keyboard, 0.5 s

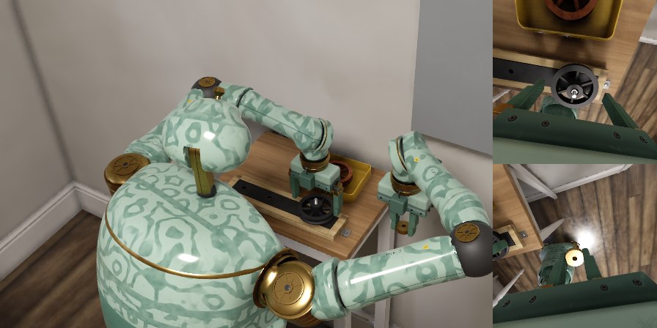R 239 1142 1090, -1 100 0, 80 0 -60, 29. L 61 1220 1268, 0 100 -1, 80 0 -60, 110. Base. Camera 1294, -6 65 76, 100 9 0

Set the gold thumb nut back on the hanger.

R> a62 f8 w63 q4 x10 L> a43 r62 w33
